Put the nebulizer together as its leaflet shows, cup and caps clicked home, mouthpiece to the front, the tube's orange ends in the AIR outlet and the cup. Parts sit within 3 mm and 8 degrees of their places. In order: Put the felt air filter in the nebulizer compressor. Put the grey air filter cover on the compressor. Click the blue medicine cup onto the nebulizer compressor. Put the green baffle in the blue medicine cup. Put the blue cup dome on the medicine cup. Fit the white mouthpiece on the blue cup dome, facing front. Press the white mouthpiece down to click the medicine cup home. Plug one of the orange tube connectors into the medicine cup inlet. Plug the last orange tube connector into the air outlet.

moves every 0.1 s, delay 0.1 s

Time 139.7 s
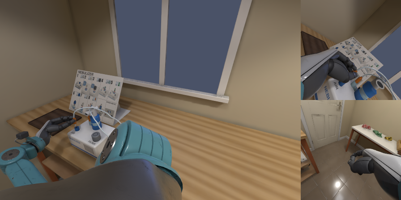C528 R588593124495593537598513482000t533578594i528610621m505540564e498530093 L409591372579500562562501421005t515464624i523447626m506442625e447604286 E585528

hold
L501501501501500498500
L500502500501500496500e500500498
L500503500502500496500e500500498
L499502500502500496500
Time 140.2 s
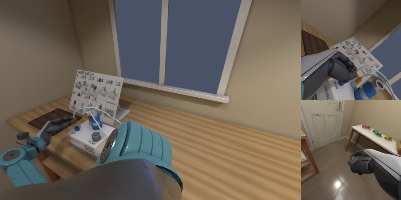C528 R588593124495593537598513482000t533578594i528610621m505540564e498530093 L409591372578498562562499422005t515464624i523447626m506442625e447605286 E585528

L500503500502500496500
L500503500502500496500
L500502500502500496500e500501499
L500502500502500496500
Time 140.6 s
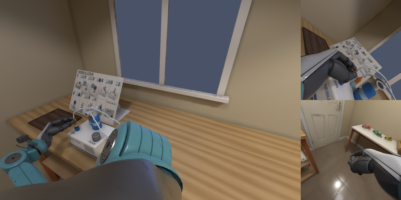C528 R588593124495593537598513482000t533578594i528610621m505540564e498530093 L409592372578492562562498422005t515464624i523447626m506442625e448605286 E585528

L499504500
L500505500
L500505500
L500505500
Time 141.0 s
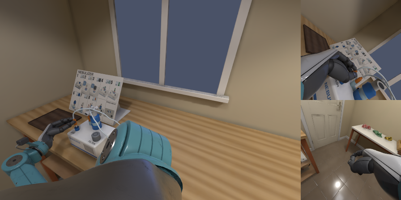C528 R588593124495593537598513482000t533578594i528610621m505540564e497530093 L409593372578488562562497422005t515464624i523447626m506442625e448605286 E585528

L500503500
hold
hold
L500504500
